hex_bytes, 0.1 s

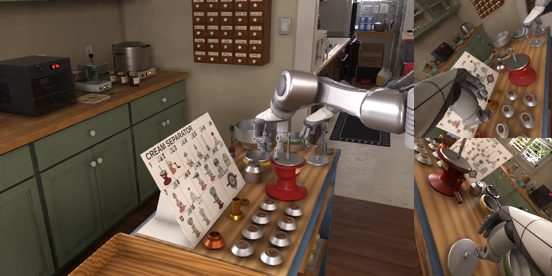R 422 576 1429, 1 100 7, -100 2 -10, 30, tips 15 27 134, 26 74 136, 7 74 136, -11 43 71. L 169 410 964, -1 100 0, 42 0 -91, 33, tips 15 -26 134, 26 -76 135, 7 -76 135, -11 -43 71. Base. Camera 679, -1 35 93, 100 2 0

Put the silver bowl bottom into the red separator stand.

72F7388207EF82B71AB4D800800800800800800800800800800800800800800800800800800AD8800800800800800800800800800800800800800800800
